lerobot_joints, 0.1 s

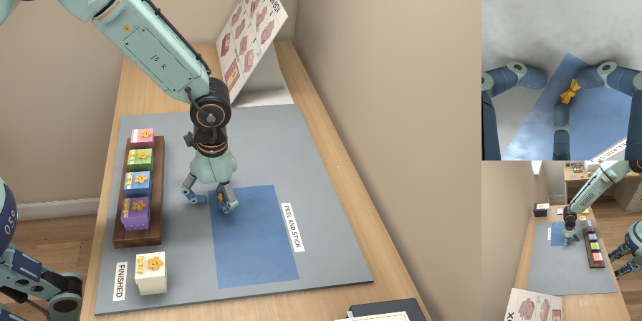R joints 6 40 96 1 37 -3, 517 -56 10, 1 0 -100, 100 -6 1, 35, tips 0 -25 132, 23 13 132, -23 13 132. Torso joints 291. Base. Camera 442 -677 673, 15 74 -66, 98 -20 1
{"j1.pos": 5.9, "j2.pos": 40.5, "j3.pos": 95.8, "j4.pos": 0.9, "j5.pos": 36.6, "j6.pos": -2.9, "grip.pos": 25, "thumb_x.pos": 0.0, "thumb_y.pos": -25.0, "thumb_z.pos": 131.8, "index_x.pos": 22.6, "index_y.pos": 12.6, "index_z.pos": 132.1, "middle_x.pos": -22.9, "middle_y.pos": 13.0, "middle_z.pos": 132.1, "t1.pos": 291.2, "forward.pos": 0.0, "left.pos": 0.0, "turn_left.pos": 0.0}

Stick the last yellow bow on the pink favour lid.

{"j1.pos": 5.5, "j2.pos": 39.1, "j3.pos": 96.9, "j4.pos": 0.8, "j5.pos": 36.9, "j6.pos": -2.5, "grip.pos": 24, "thumb_x.pos": 0.0, "thumb_y.pos": -25.2, "thumb_z.pos": 131.8, "index_x.pos": 21.9, "index_y.pos": 12.6, "index_z.pos": 131.1, "middle_x.pos": -21.7, "middle_y.pos": 12.6, "middle_z.pos": 131.6, "t1.pos": 291.3, "forward.pos": 0.1, "left.pos": 0.0, "turn_left.pos": 0.0}
